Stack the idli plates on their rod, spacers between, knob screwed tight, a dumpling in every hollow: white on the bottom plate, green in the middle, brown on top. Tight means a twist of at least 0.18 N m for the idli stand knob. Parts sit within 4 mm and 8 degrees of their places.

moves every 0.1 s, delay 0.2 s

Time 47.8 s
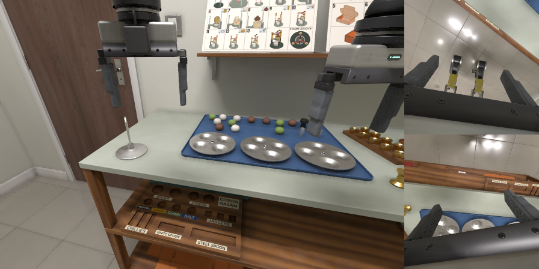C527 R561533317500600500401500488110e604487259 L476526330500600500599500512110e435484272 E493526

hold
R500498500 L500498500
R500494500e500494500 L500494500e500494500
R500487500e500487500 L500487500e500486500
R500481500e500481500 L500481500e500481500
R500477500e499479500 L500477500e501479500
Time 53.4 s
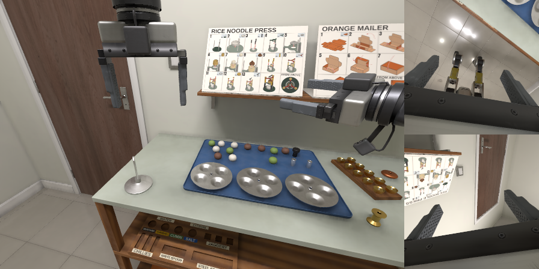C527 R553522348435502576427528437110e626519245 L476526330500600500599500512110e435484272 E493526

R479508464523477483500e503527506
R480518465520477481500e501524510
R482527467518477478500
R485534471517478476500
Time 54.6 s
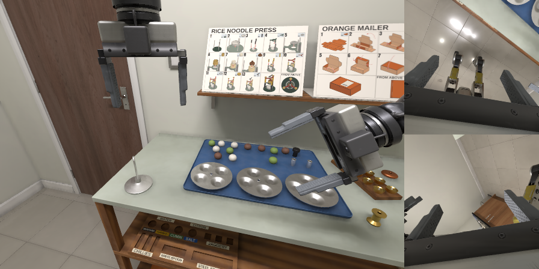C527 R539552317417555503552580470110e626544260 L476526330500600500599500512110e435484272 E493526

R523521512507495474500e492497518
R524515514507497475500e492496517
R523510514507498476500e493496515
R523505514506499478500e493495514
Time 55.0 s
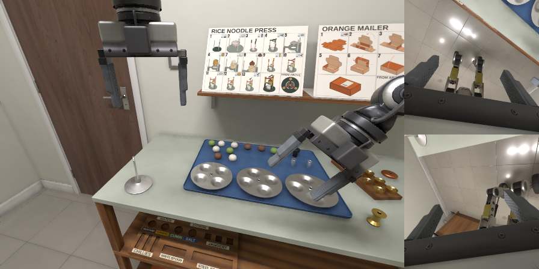C527 R548564321446584504583554486110e622544268 L476526330500600500599500512110e435484272 E493526

R522502513505501480500e493495513
R520499512505502482500e494495511
R517497511505502485500e495494509
R515495509504501487500
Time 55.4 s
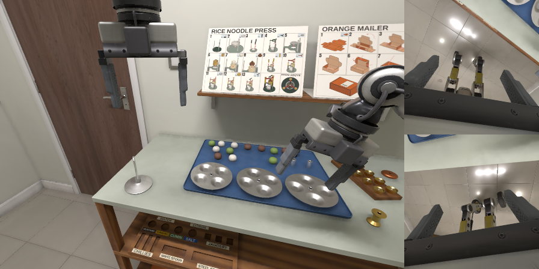C527 R558567327476596512596525491110e619542274 L476526330500600500599500512110e435484272 E493526

R513495507503501489500
R510495506503502491500
R507496504502501494500
R504498502501501497500
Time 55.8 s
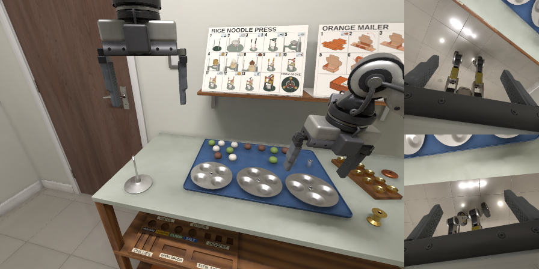C527 R565565331496598518599506490110e617540278 L476525330500600500599500512110e436484272 E493526

R501499501501500499500
R500500500
R500500500
hold
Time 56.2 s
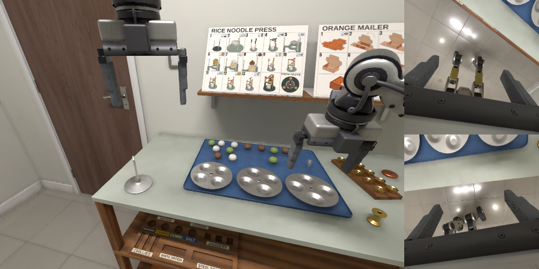C527 R567564332502598520599500488110e616539279 L476525330500600500599500512110e436484272 E493526

hold
B503500496
B509500485
B517500471
R501501501 L501501502 B525499458
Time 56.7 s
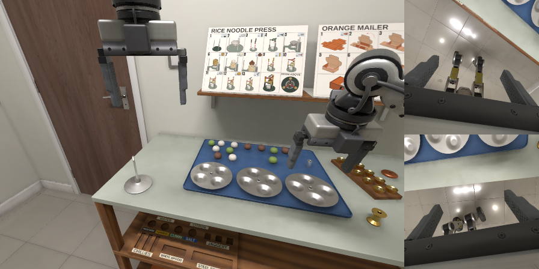C527 R567564332502598521599500489110e616539279 L476525330500600500599500512110e436484272 E493526

B531498447
R501501500500501500500 B537498438
B541498431
R501500500 L501500501 B543497427
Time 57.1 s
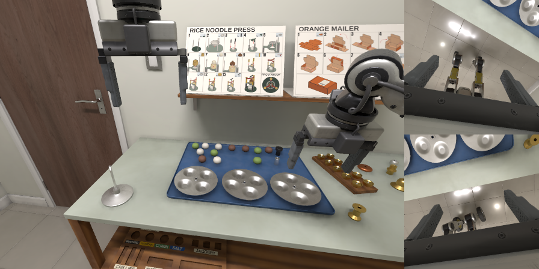C527 R567564332502598521599500488110e617539278 L476525330500600500599500512110e436484272 E493526

B544497425
B544497426
B542497429
B538497435
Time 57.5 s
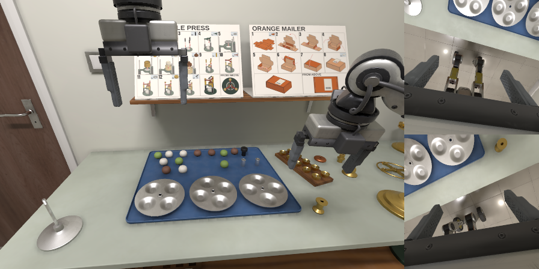C527 R567564332502598521599500488110e617539278 L476525330500600500599500512110e436484272 E493526

B533498444
B527499454
R499500500 B520499466
L499500499 B512500479
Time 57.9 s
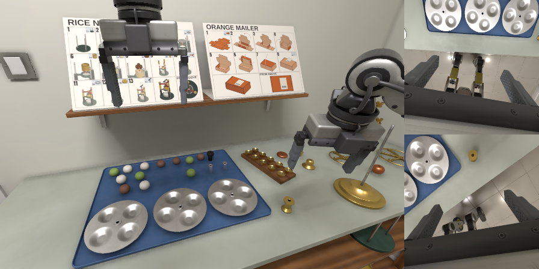C527 R567564332502598521599500488110e617539278 L476525330500600500599500512110e436484272 E493526

hold
R498499499 L498499498 B500500503
B499500512
B500500519
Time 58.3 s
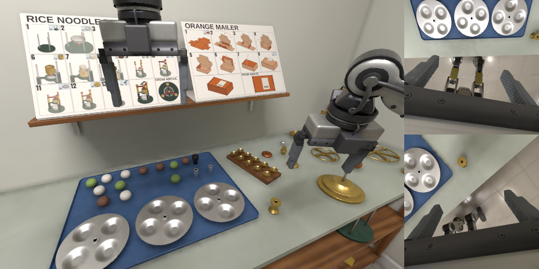C527 R567564332502598521599500488110e616539278 L476525330500600500599500512110e436484272 E493526

B500500525
R499500501500499500500 L499500500 B500500532
B500500539
B501500545
